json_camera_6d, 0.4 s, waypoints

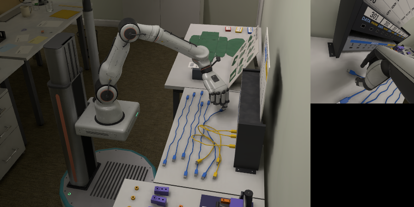R 351 5 1952, 9 83 55, 52 43 -74, 27, tips 21 32 176, 22 100 178, 8 62 106, -14 57 94, -30 55 85. Base. Camera 1144, -3 -83 -55
{"arm": {"position": [0.351, 0.005, 1.952], "rotation": [0.850, -0.352, 0.393, 0.520, 0.435, -0.735], "gripper": 0.027, "thumb": [0.021, 0.032, 0.176], "index": [0.022, 0.100, 0.178], "middle": [0.008, 0.062, 0.106], "ring": [-0.014, 0.057, 0.094], "little": [-0.030, 0.055, 0.085]}, "base": [0.000, 0.000, 0.000]}

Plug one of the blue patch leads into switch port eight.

{"arm": {"position": [0.361, 0.011, 1.963], "rotation": [0.819, -0.380, 0.429, 0.566, 0.418, -0.711], "gripper": 0.013, "thumb": [0.022, 0.045, 0.175], "index": [0.023, 0.088, 0.177], "middle": [0.008, 0.062, 0.102], "ring": [-0.014, 0.057, 0.091], "little": [-0.030, 0.055, 0.083]}, "base": [0.000, 0.000, 0.000]}
